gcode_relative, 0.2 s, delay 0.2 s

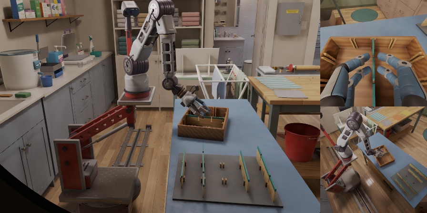R 664 -307 81, 75 -19 -63, -22 -97 3, 16, tips 18 -15 146, 18 17 146, -18 16 146, -18 -14 146. Base. Camera 535 -1729 620, -8 94 -33, 100 7 -2

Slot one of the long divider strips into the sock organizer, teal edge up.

G91 G1 X-3.0 Y-36.5 Z6.1 A0.4 B0.2 C-6.6 S20.1
